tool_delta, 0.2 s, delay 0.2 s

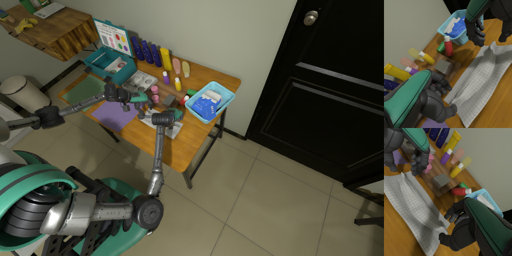R -152 756 486, 0 100 -1, 19 1 98, 32, tips 15 23 124, 21 70 125, 4 70 125, -12 70 122, -27 73 109. L -305 759 585, 0 100 1, -82 0 -58, 32, tips 15 -23 124, 21 -71 126, 4 -70 126, -13 -70 122, -28 -73 109. Base. Camera 1528, -6 86 51, 100 7 0

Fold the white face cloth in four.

R500500469500500500501t500500500i500500500m500501500r500500500l500500500 L500500469499500500501t500500500i500499500m500500500r500500500l500500500 B500500500
